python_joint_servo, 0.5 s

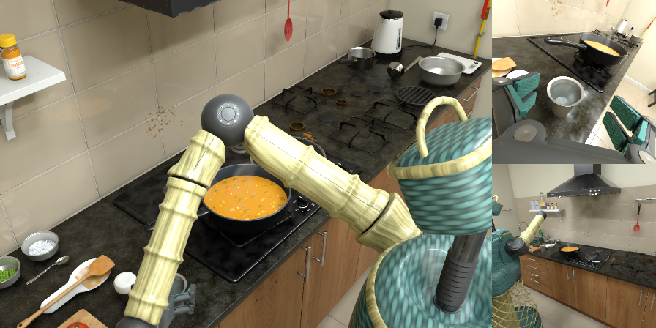R joints 119 6 51 111 -85 -111 -12, 639 -82 135, 19 -87 -45, -98 -21 -2, 112. Torso joints 629. Base. Camera 162 608 1098, 29 -76 -58, -94 -35 -1
arm.servo_j([2.075, 0.111, 0.882, 1.934, -1.481, -1.931, -0.210])
arm.gripper.move(0.112)
torso.move(0.629)
base.move(0.000, 0.000, 0.000)

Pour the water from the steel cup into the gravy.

arm.servo_j([2.098, -0.085, 0.722, 1.884, -1.422, -1.743, -0.209])
